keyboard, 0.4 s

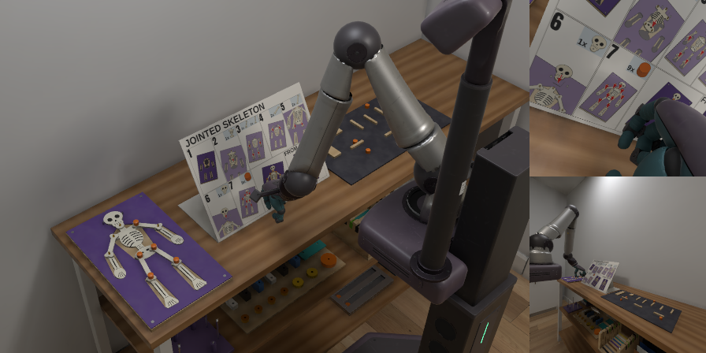R 25 1274 1285, -1 100 -1, -39 0 92, 13, tips 18 27 106, 18 67 108, 6 44 74, -10 40 66, -22 39 60. Base. Camera 1364, 0 66 75, 100 0 0

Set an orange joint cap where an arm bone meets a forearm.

> d74 r1 w60 e9
